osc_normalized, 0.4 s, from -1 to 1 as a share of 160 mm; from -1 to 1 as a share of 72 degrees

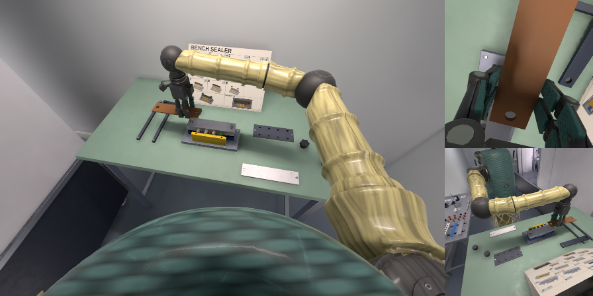R 754 124 136, -1 -4 -100, 96 -28 0, 58. Base. Head -3 54. Camera 124 -4 695, 59 -3 -81, -5 -100 0

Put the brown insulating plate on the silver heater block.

[-0.184, -0.541, 0.099, 0.017, -0.008, 0.019, 0.11, 0.000, 0.000, 0.000, 0.000, 0.000]
